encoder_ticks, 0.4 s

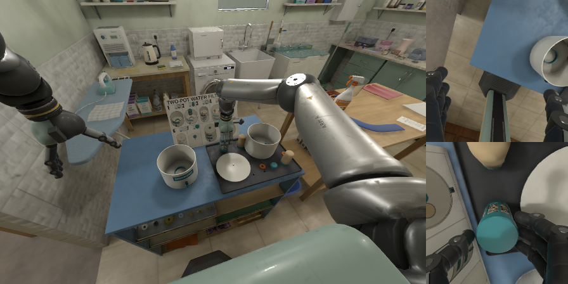R joints 98 20 -123 58 -68 22 -45, 671 -242 942, 0 -1 -100, -100 10 0, 59, tips 0 -40 145, 23 32 147, 0 36 146, -23 33 147. L joints 145 40 -131 111 -75 36 -99, 485 260 1187, 0 1 -100, 35 -94 -1, 126, tips 0 76 145, 23 -74 147, 0 -74 147, -23 -74 147. Torso joints 790. Base. Head -16 46. Camera 134 -21 1517, 67 -19 -72, -27 -96 0
3166,2280,650,2709,1276,2294,1539,59,0,-40,145,23,32,147,0,36,146,-23,33,147,3698,2501,560,3313,1190,2459,927,126,0,76,145,23,-74,147,0,-74,147,-23,-74,147,790,0,0,2048,1868,2571

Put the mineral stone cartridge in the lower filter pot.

3166,2280,650,2709,1276,2294,1539,51,0,-33,145,23,24,147,0,36,146,-23,25,147,3698,2502,560,3313,1190,2459,927,126,0,76,145,23,-74,147,0,-74,147,-23,-74,147,790,0,0,2048,1869,2572
